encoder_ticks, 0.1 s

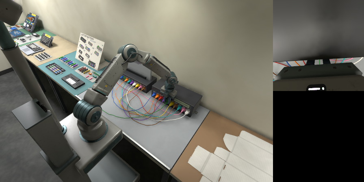R joints -5 54 -35 89 38 49 -44, 607 -177 60, 0 0 -100, 0 -100 0, 22. Torso joints 543. Base. Camera -180 -532 890, 58 48 -66, 64 -77 -1
1997,2663,1654,3062,2479,2605,1543,22,543,0,0,2048

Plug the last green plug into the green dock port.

1962,2600,1653,3130,2451,2592,1514,25,543,0,0,2048
